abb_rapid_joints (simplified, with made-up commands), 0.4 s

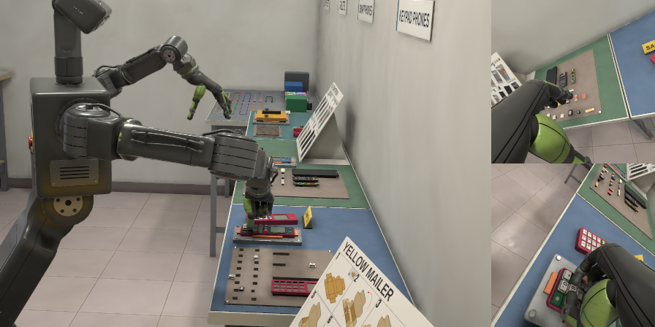R joints 86 36 -106 99 90 -37 -7, 468 -46 903, -4 0 -100, 38 93 -1, 3, tips 18 34 106, 18 58 109, 6 45 65, -10 42 57, -22 41 52. L joints 85 71 -58 120 75 -90 45, 448 306 1144, 0 0 -100, -100 0 0, 96, tips 15 12 123, 21 -106 124, 4 -106 125, -13 -107 122, -28 -104 102. Torso joints 454. Base. Camera -83 -1639 1505, 31 92 -24, 95 -31 3
T_ROB_R: MoveAbsJ [86.0,36.3,-105.6,98.7,90.4,-36.6,-7.3], v10, fine, tool0;
T_ROB_R: g_MoveTo 2.5;
T_ROB_R: Set_thumb [17.9,33.7,106.4];
T_ROB_R: Set_index [18.2,57.7,108.6];
T_ROB_R: Set_middle [6.5,44.7,64.5];
T_ROB_R: Set_ring [-9.6,41.7,57.4];
T_ROB_R: Set_little [-21.6,40.8,52.2];
T_ROB_L: MoveAbsJ [85.4,70.8,-57.7,119.7,75.2,-89.8,45.1], v10, fine, tool0;
T_ROB_L: g_MoveTo 96.0;
T_ROB_L: Set_thumb [15.0,12.0,123.1];
T_ROB_L: Set_index [21.1,-105.6,124.2];
T_ROB_L: Set_middle [4.0,-106.2,125.3];
T_ROB_L: Set_ring [-12.6,-106.9,121.5];
T_ROB_L: Set_little [-28.2,-104.4,102.2];
Set_torso [454.3];
Set_base [0.0,0.0,0.0];

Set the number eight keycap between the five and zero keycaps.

T_ROB_R: MoveAbsJ [85.3,36.1,-105.0,97.7,92.6,-37.1,-10.0], v10, fine, tool0;
T_ROB_R: g_MoveTo 0.0;
T_ROB_R: Set_thumb [17.9,35.7,105.4];
T_ROB_R: Set_index [18.7,55.7,107.1];
T_ROB_R: Set_middle [6.5,44.5,65.1];
T_ROB_R: Set_ring [-9.8,41.1,57.8];
T_ROB_R: Set_little [-21.4,40.9,52.2];
Set_base [-0.1,0.0,0.0];
